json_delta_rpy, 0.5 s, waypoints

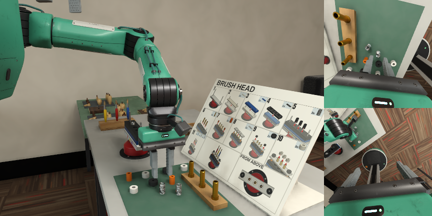R 396 -153 453, 0 0 -100, 0 -100 0, 110. L 550 19 62, 0 0 -100, -93 -38 0, 29. Base. Camera 574 -592 381, -4 97 -24, 100 4 -1

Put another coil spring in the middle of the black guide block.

{"right": {"position": {"x": 0.2, "y": -0.2, "z": -0.1}, "rotation": {"roll": -0.1, "pitch": 0.0, "yaw": 0.0}}, "left": {"position": {"x": 0.0, "y": -0.1, "z": -29.1}, "rotation": {"roll": -0.1, "pitch": 0.0, "yaw": 0.0}}, "base": {"forward": 0.0, "left": -0.1, "turn_left": 0.0}}
